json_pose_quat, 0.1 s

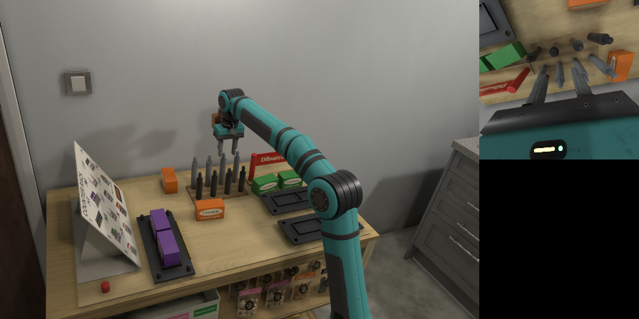R 830 244 203, 0 0 -100, -12 99 0, 46. Camera -411 613 985, 80 -28 -53, -26 -96 10
{"arm": {"position": [0.830, 0.244, 0.203], "rotation": [0.002, 0.063, -0.998, -0.002], "gripper": 0.046}}

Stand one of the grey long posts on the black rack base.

{"arm": {"position": [0.866, 0.197, 0.215], "rotation": [0.001, 0.063, -0.998, 0.000]}}
